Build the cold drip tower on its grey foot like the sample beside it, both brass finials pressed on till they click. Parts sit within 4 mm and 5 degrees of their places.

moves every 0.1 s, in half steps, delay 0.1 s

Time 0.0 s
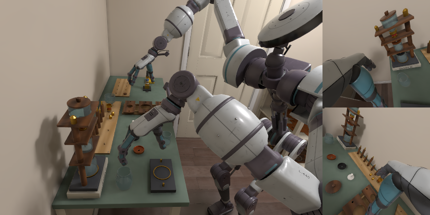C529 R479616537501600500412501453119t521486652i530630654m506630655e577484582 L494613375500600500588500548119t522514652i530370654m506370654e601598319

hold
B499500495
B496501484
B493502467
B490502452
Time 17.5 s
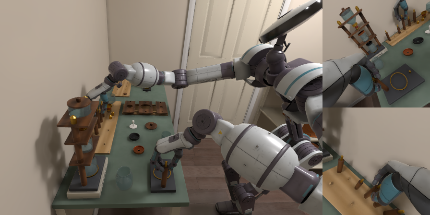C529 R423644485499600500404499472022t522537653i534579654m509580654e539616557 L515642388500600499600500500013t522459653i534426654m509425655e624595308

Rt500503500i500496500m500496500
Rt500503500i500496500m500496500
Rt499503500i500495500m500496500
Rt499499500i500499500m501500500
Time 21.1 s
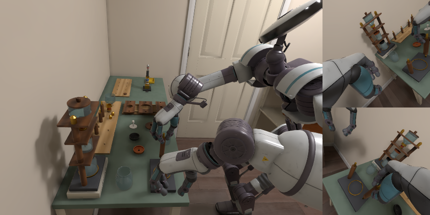C529 R513634421500600500413500452012t522541653i534573654m508574654e541629538 L518623347500600499598499482028t522466653i534418655m509418655e649575302

R500500500
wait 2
R500514502
R502526502
R502526502
R500518500
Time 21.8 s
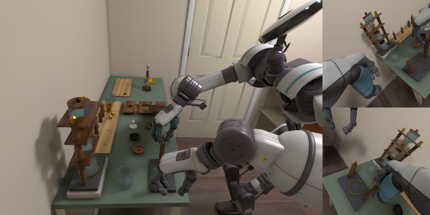C529 R513636421500600500413500452012t522541653i534573654m508574654e542631539 L518623347500600499598499482028t522466653i534418655m509418655e649576302

R500518500
R500522500
R500516500
R500510500
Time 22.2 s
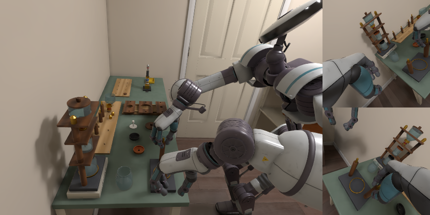C529 R513641421500600500413500451012t522541653i534573654m508574654e543633540 L518623347500600499598499482028t522466653i534418655m509418655e649576302

R500506500
R500506500
hold
hold
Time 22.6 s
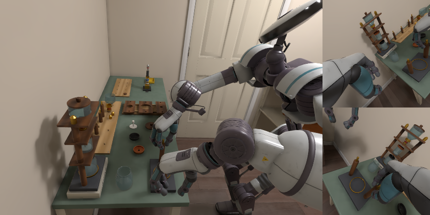C529 R513642421500600500413500452012t522541653i534573654m508574654e544634540 L518623347500600499598499482028t522466653i534418655m509418655e649576302

Rt500507498i499496499m500495498 L500502500
R500500500t500502500i500499500m500498500 L498502502t500501500i500499500m500499500
Rt500499500i500501500m500501500 L486508514t500505500i500496500m500495500
R500500500 L470516530500498500500t500508500i500492500m500492500
Ri500501500m500501500 L451528548500496500500t500510500i500490500m500490500
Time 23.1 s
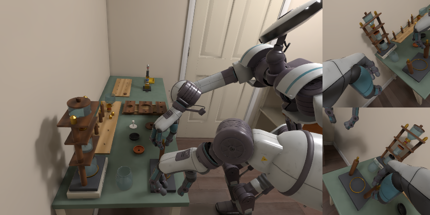C529 R513642421500600500413500452014t522540653i534574655m508575655e544634540 L517624348500600499598499482031t521467653i534416655m509416655e648576302

R498498502t500499500i500501500m500501500 L440534559500494500500t500511500i500489500m500490500
R500490502t500497500i500503500m500503500 L435538564500494500500t500511500i500489500m500489500
R500480500t500494500i500508500m500507500 L433538566498492502500t500509500
R500462498i500506500m500505500 L435536568498492502500e410546527
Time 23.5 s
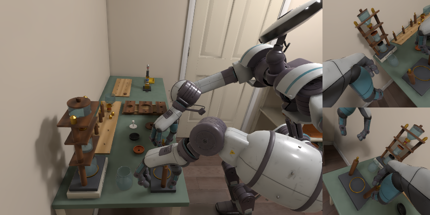C529 R513642421500600500413500452018t522538653i534576655m508577655e544634540 L506630360501600499599499485057t521481653i534403655m509403655e633586304

R500444500t500497500m501503500 L435534568500492502500
R498422504e468436500 L433532566500492502500
R493412509e458412511 L433534568500492500500
R472418533500502500500e468424526 L433530568498492500500
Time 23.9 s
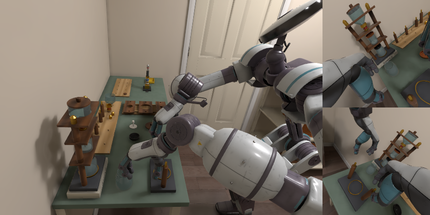C529 R513631422500600500413500451028t522534653i534582655m509582655e540627538 L492638373501600499600499491066t521486653i534399655m509399655e615596311

R454444557500506500500t500498500i500502500m500502500e488458543 L435530566498494502500
R440486573498508500500t500495500i500505500m500505500e506490561 L442528559500496502500
R440524577500506500500t500492500i500508500m500508500e517512571 L453526548
R440556575500508498500t500490500i500510500m500510500e525528572 L470520530500498502500
